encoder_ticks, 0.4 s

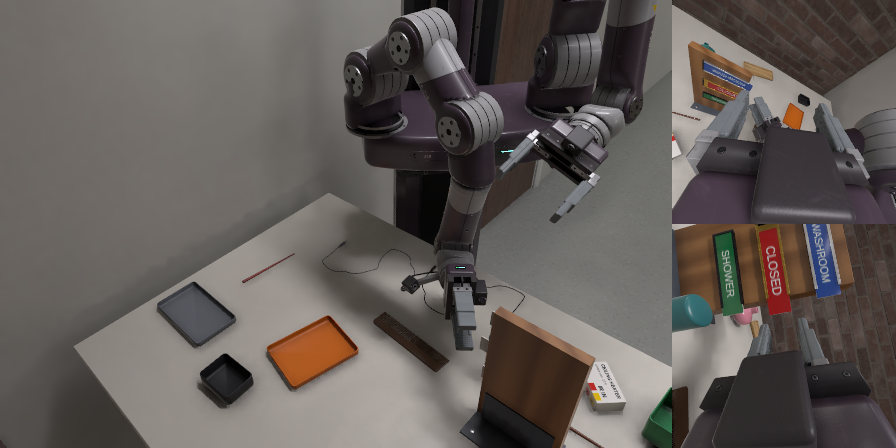R joints -32 54 65 70 40 -98 -84, 487 -86 150, 99 -12 1, -1 0 100, 39. L joints -1 -1 41 130 -56 -64 34, 397 18 361, 56 -75 -34, -65 -66 39, 94. Torso joints 813. Base. Camera 1048 -276 816, -80 -1 -60, 3 100 -6
1682,2667,2784,2847,2499,935,1093,39,2036,2032,2514,3522,1412,1320,2431,94,813,0,0,2048

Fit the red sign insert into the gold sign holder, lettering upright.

1683,2665,2791,2852,2499,925,1099,9,2036,2032,2513,3522,1413,1321,2431,94,813,0,0,2048
